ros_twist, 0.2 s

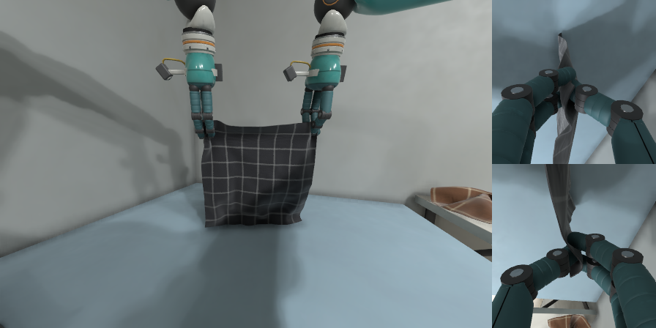R 579 -204 225, 26 -1 -97, 97 0 26, 0, tips 0 -1 143, 12 2 147, -12 2 146. L 586 49 221, 28 -1 -96, 96 0 28, 0, tips 0 -2 143, 12 -6 149, -12 -5 147. Base. Head -5 8. Camera 194 -8 197, 99 -9 -14, -9 -100 0

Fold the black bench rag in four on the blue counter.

right_twist: {linear: {x: -0.094, y: 0.000, z: -0.042}, angular: {x: -0.03, y: 0.19, z: 0.00}}
right_gripper: {position: 0.000}
right_thumb: {thumb_x: 0.000, thumb_y: 0.000, thumb_z: 0.000}
right_index: {index_x: 0.000, index_y: 0.000, index_z: 0.000}
right_middle: {middle_x: 0.000, middle_y: 0.000, middle_z: 0.000}
left_twist: {linear: {x: -0.094, y: 0.001, z: -0.043}, angular: {x: 0.01, y: 0.22, z: 0.00}}
left_gripper: {position: 0.000}
left_thumb: {thumb_x: 0.000, thumb_y: 0.000, thumb_z: 0.000}
left_index: {index_x: 0.000, index_y: 0.000, index_z: 0.000}
left_middle: {middle_x: 0.000, middle_y: 0.000, middle_z: 0.000}
cmd_vel: {linear: {x: 0.000, y: 0.000}, angular: {z: 0.00}}
head: {pan: 0.00, tilt: 0.00}
